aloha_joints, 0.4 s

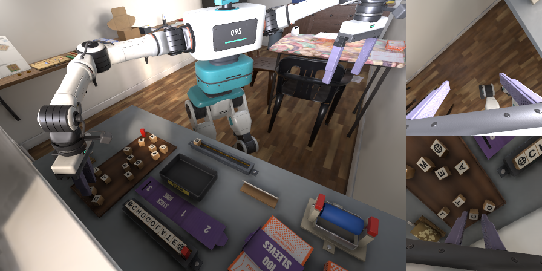R joints 108 76 -119 65 -94 83 -85, 413 -673 54, -6 -21 -98, 96 -27 0, 36. L joints 118 42 -102 90 -69 98 -133, 482 229 228, 0 0 -100, 0 -100 0, 128. Torso joints 282. Camera 873 -435 526, -71 25 -66, 39 92 -8
[2.067, 0.732, -1.775, 1.567, -1.205, 1.706, -2.319, 1.00, 1.891, 1.322, -2.076, 1.139, -1.638, 1.445, -1.481, 0.28, 0.282]

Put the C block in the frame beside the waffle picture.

[2.067, 0.733, -1.775, 1.567, -1.205, 1.706, -2.319, 1.00, 1.834, 1.317, -2.071, 1.091, -1.572, 1.391, -1.524, 0.28, 0.282]
